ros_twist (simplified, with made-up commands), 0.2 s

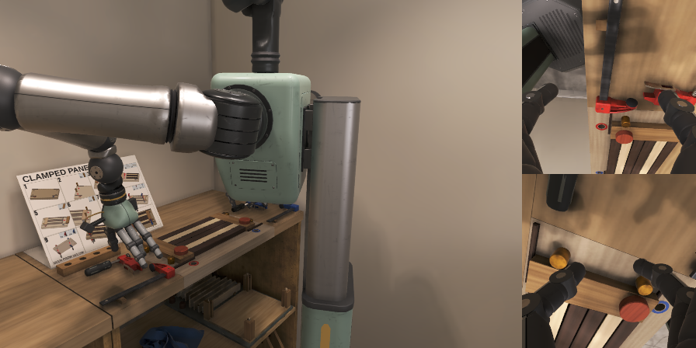R 254 -545 921, -1 0 -100, -100 -5 1, 47, tips 0 -33 146, 23 98 133, 0 32 147, -23 102 129. L 394 68 982, -7 -14 -99, 91 -42 -1, 99, tips 0 59 145, 23 -102 129, 0 -58 146, -23 -102 129. Base. Camera -119 852 1413, 20 -95 -24, -98 -21 1

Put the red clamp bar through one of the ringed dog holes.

right_twist: {linear: {x: 0.081, y: -0.239, z: 0.003}, angular: {x: -0.01, y: 0.00, z: -1.05}}
right_gripper: {position: 0.038}
right_thumb: {thumb_x: 0.000, thumb_y: 0.021, thumb_z: -0.005}
right_index: {index_x: 0.000, index_y: -0.003, index_z: 0.007}
right_middle: {middle_x: 0.000, middle_y: -0.023, middle_z: -0.005}
right_ring: {ring_x: 0.000, ring_y: 0.000, ring_z: 0.000}
left_twist: {linear: {x: -0.031, y: -0.203, z: -0.106}, angular: {x: -0.37, y: 0.18, z: -0.01}}
left_gripper: {position: 0.100}
left_thumb: {thumb_x: 0.000, thumb_y: 0.000, thumb_z: 0.000}
left_index: {index_x: 0.000, index_y: 0.000, index_z: 0.000}
left_middle: {middle_x: 0.000, middle_y: 0.000, middle_z: 0.000}
left_ring: {ring_x: 0.000, ring_y: 0.000, ring_z: 0.000}
cmd_vel: {linear: {x: 0.000, y: 0.000}, angular: {z: 0.00}}
